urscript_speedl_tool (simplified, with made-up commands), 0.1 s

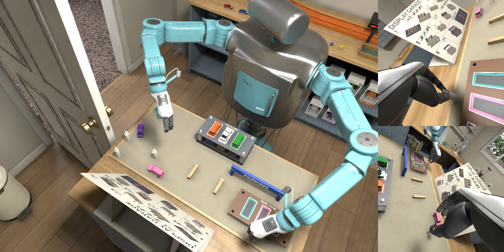R -66 860 645, 0 100 0, 23 0 -97, 34, tips 15 22 124, 21 71 125, 4 72 125. L 248 973 262, 0 100 0, 96 0 29, 0, tips 15 -37 124, 16 -57 125, 6 -44 67. Base. Camera 1910, 2 81 59, 100 -2 0

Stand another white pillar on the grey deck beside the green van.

right: speedl(in_tool([0.000, 0.000, 0.000, 0.00, 0.00, 0.00]), a=5)
right: rq_move(166)
right: set_thumb([0.000, 0.000, 0.000])
right: set_index([0.000, 0.000, 0.000])
right: set_middle([0.000, 0.000, 0.000])
left: speedl(in_tool([0.003, 0.004, -0.061, 0.00, 0.00, 0.00]), a=5)
left: rq_move(255)
left: set_thumb([0.000, 0.000, 0.000])
left: set_index([0.000, 0.000, 0.000])
left: set_middle([0.000, 0.000, 0.000])
set_base([0.000, 0.000, 0.00])
